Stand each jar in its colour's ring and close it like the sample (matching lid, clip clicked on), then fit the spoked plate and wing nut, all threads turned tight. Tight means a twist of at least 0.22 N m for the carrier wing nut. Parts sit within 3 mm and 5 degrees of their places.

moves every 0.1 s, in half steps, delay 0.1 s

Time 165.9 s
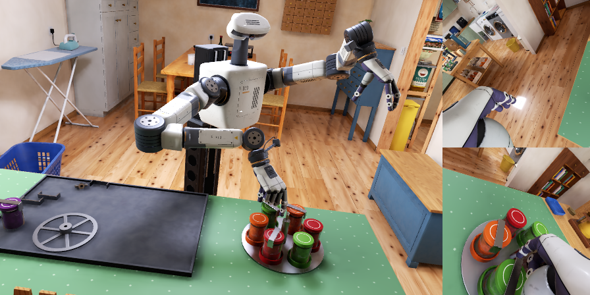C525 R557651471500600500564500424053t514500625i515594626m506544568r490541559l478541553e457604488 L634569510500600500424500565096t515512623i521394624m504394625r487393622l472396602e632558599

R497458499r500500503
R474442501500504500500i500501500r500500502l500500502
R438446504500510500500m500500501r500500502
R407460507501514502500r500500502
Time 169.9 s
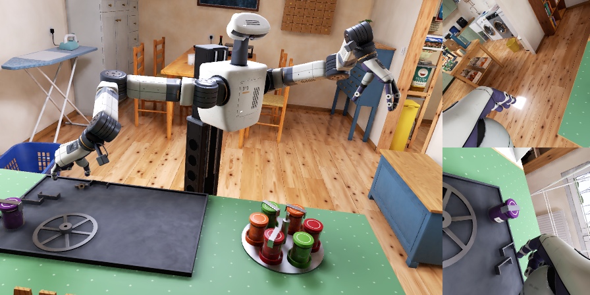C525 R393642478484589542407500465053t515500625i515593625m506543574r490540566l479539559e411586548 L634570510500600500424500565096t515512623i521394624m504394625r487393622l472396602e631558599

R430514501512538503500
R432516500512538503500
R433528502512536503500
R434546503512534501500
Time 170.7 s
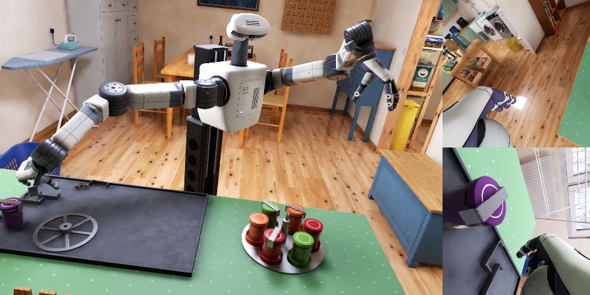C525 R370655479504582557400500507053t515500625i515593625m506543574r490540566l479539559e418592526 L634569510500600500424500565096t515512623i521394624m504394625r487393622l472396602e631558599

R498506501498500501500
hold
hold
R502522514500502500500
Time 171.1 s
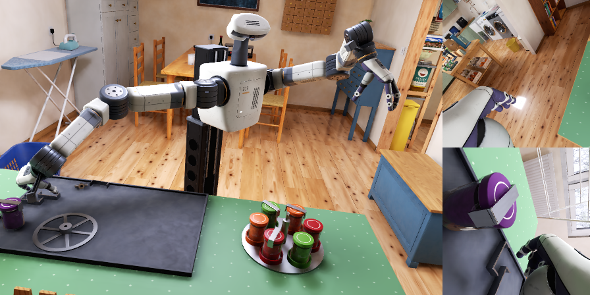C525 R369658479504582557400500508053t515500625i515593625m506543574r490540566l479539559e419593525 L634569510500600500424500565096t515512623i521394624m504394625r487393622l472396602e631558599

R504544529
R505552535499502498500
R504544529
R503526516
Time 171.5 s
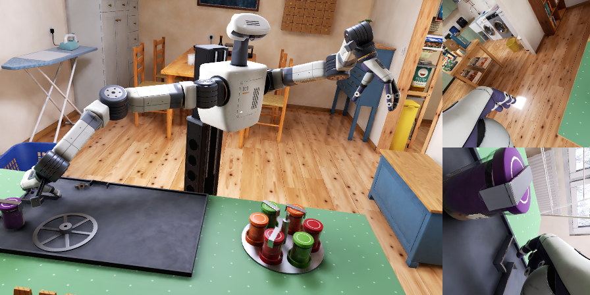C525 R370665484505582557400500509053t515500625i515593625m506543574r490540566l479539559e417595528 L634569510500600500424500565096t515512623i521394624m504394625r487393622l472396602e631558599

hold
R501504502t500505500i500494500
Rt500511500i500488500
Ri500487500
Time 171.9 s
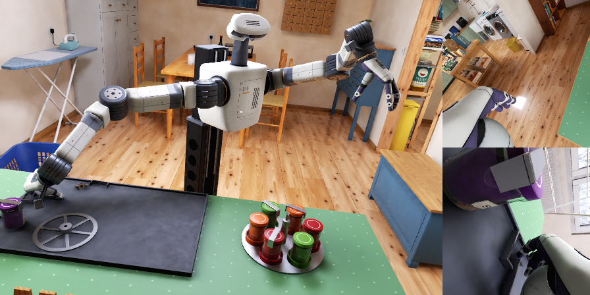C525 R370668486505582557400500509053t515501625i515593625m506543574r490540566l479539559e417596530 L634570510500600500424500565096t515512623i521394624m504394625r487393622l472396602e631558599

Rt501511500i501488500
Rt502504500i501494500
Rt502515499i502484499m500500498r500500497l500501498
Rt503526497i503473497m500500497l501500497
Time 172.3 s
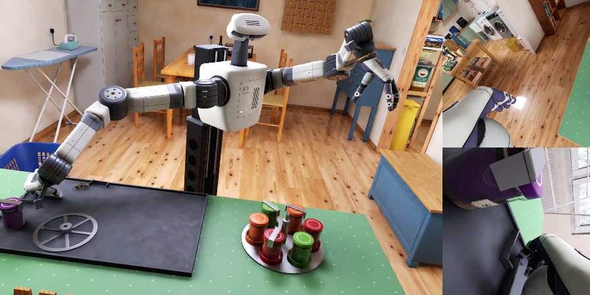C525 R370668486505582557400500509042t513508624i514586625m506543574r490540566l479539559e417596530 L634569510500600500424500565096t515512623i521394624m504394625r487393622l472396602e631558599

Rt504529496i504471496m500500497r500500497l501500497
Rt504530495i504469495m500500497r500500497l501500498
Rm500500497r500500497l500500498
Rm500500497r500500497l500500498
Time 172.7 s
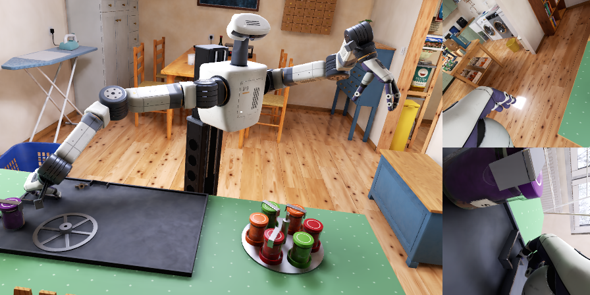C525 R370668486505582557400500509039t513510624i514584625m506544570r490540562l479539556e417596530 L634569510500600500424500565096t515512623i521394624m504394625r487393622l472396602e631558599

Rm500500497r500500497l500500498
hold
Rm500500497r500501497l500501498
R505490498497498499500
R516466497496496500500
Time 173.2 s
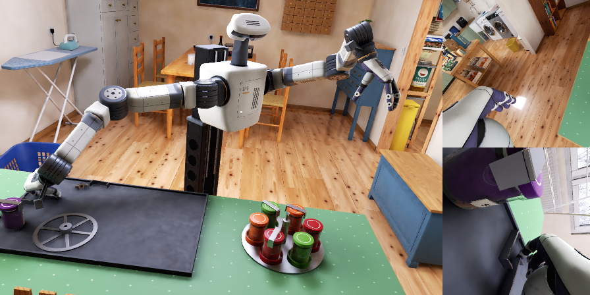C525 R370668486505582557400500509039t513510624i514584625m506544566r490540558l479540553e417596530 L634569510500600500424500565096t515512623i521394624m504394625r487393622l472396602e631558599

R541448493491490500500i503469494m500501498r499501499l500501499e483478545
R573444487483482501500
R596454485478476501500
R606470483476474500500r500502499l500501499
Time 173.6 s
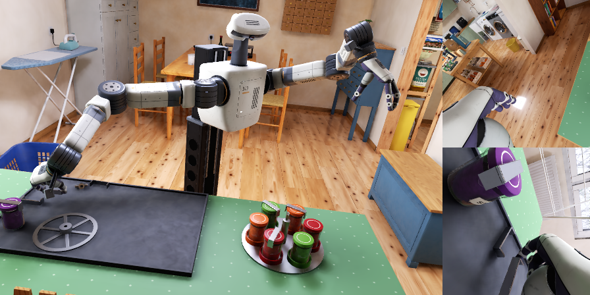C525 R381658484500587550400500500039t515510624i516584625m506545563r490542557l478541551e413591541 L634569510500600500424500565096t515512623i521394624m504394625r487393622l472396602e631558599

R610480482474472496500e490476542 Le500498500
R612486481473472494500e494476531
R613486483473472494500e496490526
R613488483474472492500
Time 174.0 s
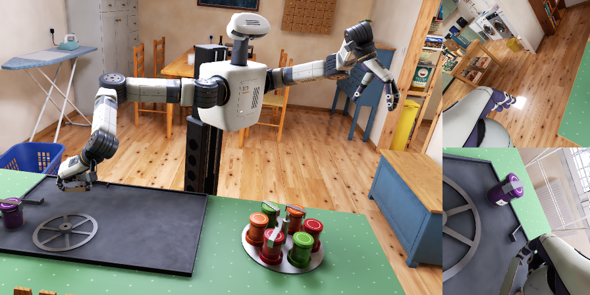C525 R403654480493594532402499480039t515510624i516584625m506545563r490543556l478542551e411587549 L634569510500600500424500565096t515512623i521394624m504394625r487393622l472396602e632558599

R610488482474472490500
R607486481475472489500
R608486482475472489500
R608486482477472488500e498518501
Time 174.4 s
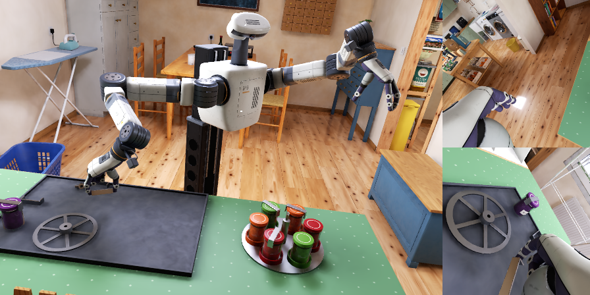C525 R423652476494599515407500463039t515510624i516584625m506545563r490543556l478542551e411588551 L634569510500600500424500565096t515512623i521394624m504394625r487393622l472396602e632558599

R608488482476472486500e500522496
R607488481476472485500e502524490
R605488480477472484500e503518483
R606488481479470483500e505516478
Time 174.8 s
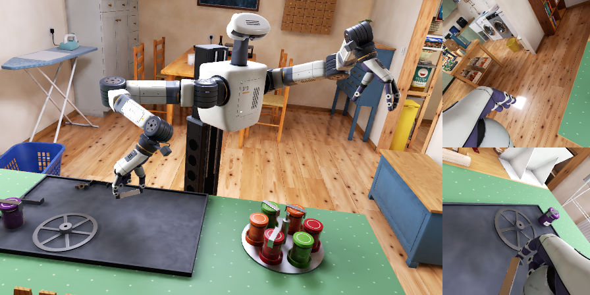C525 R449649472503600495418500443039t515510624i516584625m506545563r490543556l478542551e411593549 L634569510500600500424500565096t515512623i521394624m504394625r487393622l472396602e631558599

R606488481481470482500e507520473
R607488481480472480500
R607486479480472480500
R603488480482472480500
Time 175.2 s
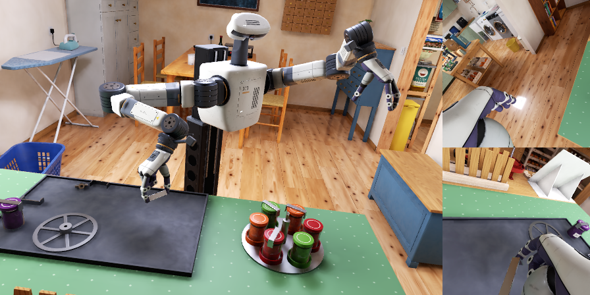C525 R469647468516598484430500429039t515510624i516584625m506545563r490543556l478542551e412596544 L634569510500600500424500565096t515512623i521394624m504394625r487393622l472396602e631558599

R605488480484472479500e511518460
R607488479483470477500
R606488477485470476500
R602488479487472475500
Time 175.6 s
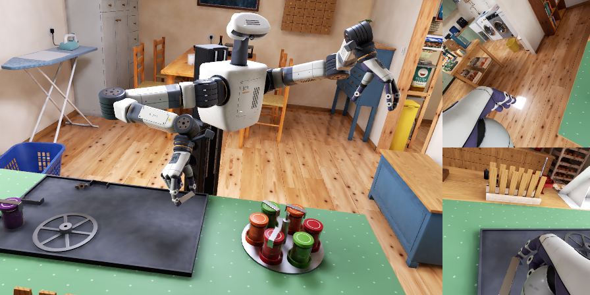C525 R491644464534592478446500416039t515510624i516584625m506545563r490543556l478542551e415599535 L634569510500600500424500565096t515512623i521394624m504394625r487393622l472396602e632558599

R604488478487472475500
R606488477489472474500e526506445
R606490477490472474500
R605490475490472474500
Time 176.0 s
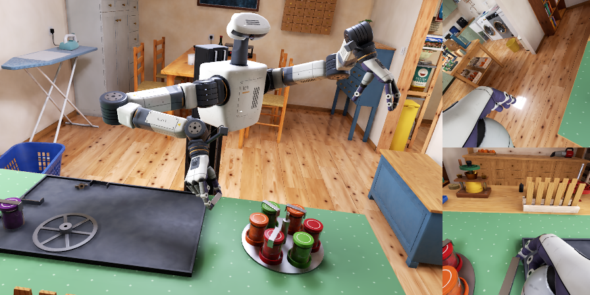C525 R514641459553582479464500407039t515510624i516584625m506545563r490543556l478542551e420599524 L634569510500600500424500565096t515512623i521394624m504394625r487393622l472396602e632558599

R601494477493472475500
R601502477495472474500
R585516480497476477500
R558534483497484484500
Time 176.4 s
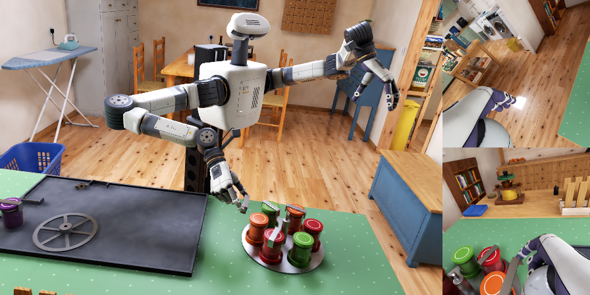C525 R536640455571570488483500401039t515510624i516584625m506545563r490543556l478542551e428597511 L634569510500600500424500565096t515512623i521394624m504394625r487393622l472396602e632558599

R531534491499492492500
R512520497
hold
hold
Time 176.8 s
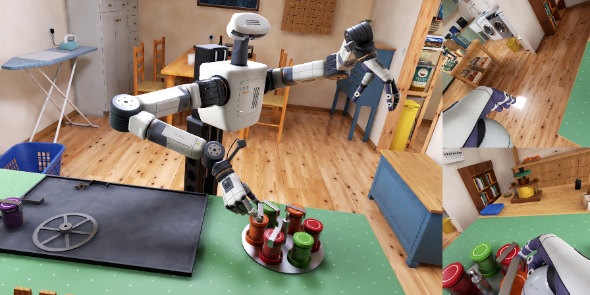C525 R545645453576564493491500400039t515510624i516584625m506545563r490543556l478542551e433595504 L634569510500600500424500565096t515512623i521394624m504394625r487393622l472396602e632558599

hold
R498518501e504492494
R499536503e510486487
R501540502
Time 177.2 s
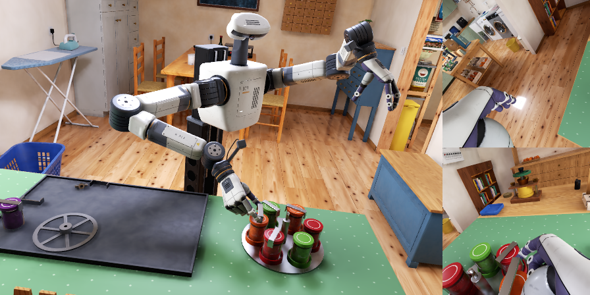C525 R544646453576564493491500400039t515510624i516584625m506545563r490543556l478542551e434594504 L634569510500600500424500565096t515512623i521394624m504394625r487393622l472396602e632558599

R501532502
R500518500
hold
R497504499500500500500
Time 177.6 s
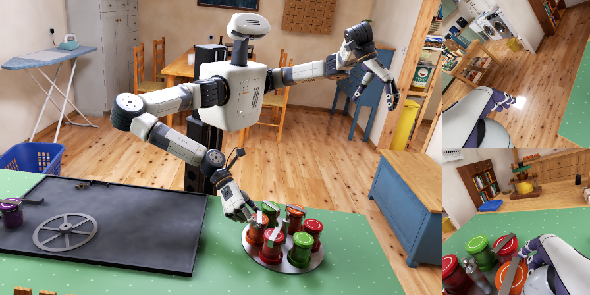C525 R545652454576564493491500400040t516510624i516584625m506545563r490543556l478542551e436593501 L634569510500600500424500565096t515512623i521394624m504394625r487393622l472396602e632558599

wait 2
Rt500516499i500484499
Rt499500500i500500501
Rt500498500i500502500
Rt499496500i500504500
